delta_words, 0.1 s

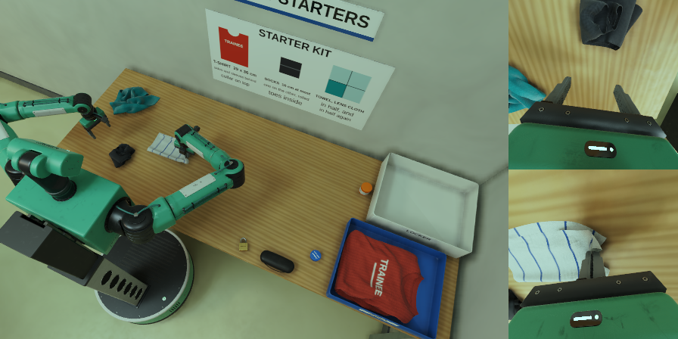R -315 1469 890, -9 99 5, 92 10 -39, 3. L -743 1361 961, 0 100 -1, -60 0 -80, 84. Base. Camera 2303, 2 88 48, 100 -3 0

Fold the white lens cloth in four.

R left 3 up 9 away 2 tipnear 1 tipright 3 close 1 L right 0 B500500500
